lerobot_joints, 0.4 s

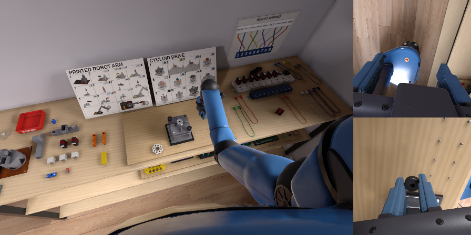R joints 9 25 70 0 -94 -117, 580 -296 961, 1 0 -100, -95 -31 0, 24. L joints 86 -2 115 0 -113 0, 102 548 1012, 0 1 -100, 100 -8 0, 94. Torso joints 845. Base. Head -15 57. Camera 98 -17 1758, 53 -14 -84, -26 -97 0
{"right_j1.pos": 9.1, "right_j2.pos": 24.7, "right_j3.pos": 70.0, "right_j4.pos": -0.2, "right_j5.pos": -94.3, "right_j6.pos": -117.2, "right_grip.pos": 25, "left_j1.pos": 86.1, "left_j2.pos": -2.0, "left_j3.pos": 115.1, "left_j4.pos": 0.0, "left_j5.pos": -112.6, "left_j6.pos": -0.5, "left_grip.pos": 100, "t1.pos": 845.0, "forward.pos": 0.0, "left.pos": 0.0, "turn_left.pos": 0.0, "pan.pos": -14.8, "tilt.pos": 56.9}

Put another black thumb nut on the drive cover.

{"right_j1.pos": 0.4, "right_j2.pos": 24.4, "right_j3.pos": 77.8, "right_j4.pos": -0.3, "right_j5.pos": -102.1, "right_j6.pos": -148.5, "right_grip.pos": 0, "left_j1.pos": 86.2, "left_j2.pos": -2.0, "left_j3.pos": 115.1, "left_j4.pos": 0.0, "left_j5.pos": -112.7, "left_j6.pos": -0.5, "left_grip.pos": 100, "t1.pos": 845.0, "forward.pos": 0.0, "left.pos": 0.1, "turn_left.pos": 0.0, "pan.pos": -14.8, "tilt.pos": 56.9}
